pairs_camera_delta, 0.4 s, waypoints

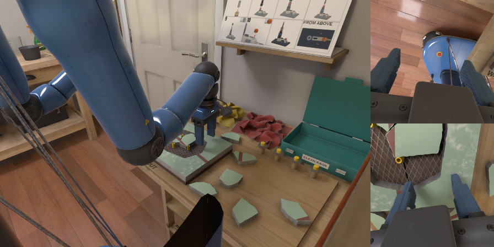R 70 46 791, 3 86 50, 64 -41 65, 57. L -305 -67 945, 4 86 50, 78 29 -56, 94. Base. Camera 1318, -4 -86 -50

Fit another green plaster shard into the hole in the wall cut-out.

R: position x=+119 y=+30 z=-46 rotation rx=-0.4 ry=-9.3 rz=-5.8 | L: position x=+0 y=+0 z=+0 | base forward=+0 left=+0 turn_left=+0.0
